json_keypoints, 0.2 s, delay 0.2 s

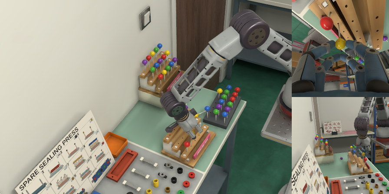R 599 352 139, -19 -41 -89, 84 -55 7, 20, tips 19 -17 146, 18 19 146, -18 4 146, -18 -7 146. Base. Camera 158 1352 1350, 41 -61 -68, -86 -51 -7
{"arm": {"points": [621.5, 400.4, 246.3, 582.2, 362.8, 137.5, 615.8, 340.9, 140.4], "thumb": [18.6, -17.5, 146.1], "index": [18.4, 18.7, 146.0], "middle": [-18.4, 3.9, 146.3], "ring": [-18.4, -6.9, 146.4]}, "base": [0.0, 0.0, 0.000]}

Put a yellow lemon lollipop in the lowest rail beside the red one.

{"arm": {"points": [619.4, 396.4, 246.6, 586.5, 355.1, 138.2, 607.6, 341.3, 139.9], "thumb": [18.6, -8.5, 142.5], "index": [18.4, 4.4, 141.2], "middle": [-18.4, -11.0, 138.3], "ring": [-18.4, 8.2, 139.5]}}
